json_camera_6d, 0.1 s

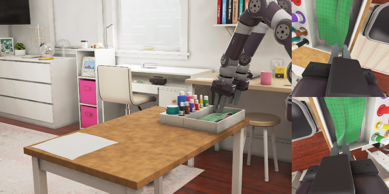R 428 25 1766, -15 94 31, -78 -30 55, 16. L 329 51 1635, -16 94 31, 78 31 -54, 16. Base. Camera 465, -2 -98 -19
{"right": {"position": [0.428, 0.025, 1.766], "rotation": [-0.607, 0.163, -0.778, -0.781, -0.302, 0.546], "gripper": 0.016}, "left": {"position": [0.329, 0.051, 1.635], "rotation": [0.602, -0.157, 0.783, 0.783, 0.309, -0.540], "gripper": 0.016}, "base": [0.000, 0.000, 0.000]}

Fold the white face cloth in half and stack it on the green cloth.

{"right": {"position": [0.413, 0.024, 1.775], "rotation": [-0.607, 0.162, -0.778, -0.789, -0.241, 0.565], "gripper": 0.016}, "left": {"position": [0.315, 0.050, 1.647], "rotation": [0.602, -0.156, 0.783, 0.791, 0.248, -0.559], "gripper": 0.016}, "base": [0.000, 0.000, 0.000]}
